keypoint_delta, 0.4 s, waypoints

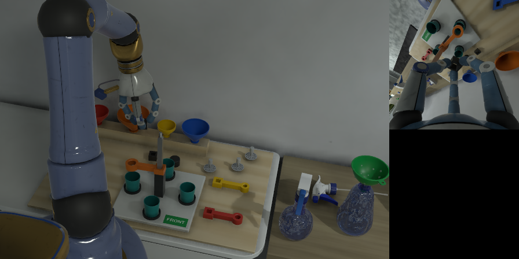R -85 906 1176, 17 98 -7, -2 8 100, 21, tips 0 -16 145, 18 10 147, -16 9 147. Base. Camera 1140, 3 62 78, 100 -5 0

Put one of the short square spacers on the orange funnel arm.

R548469466489499502503498472t500510496i480492490m519492490 B500500500
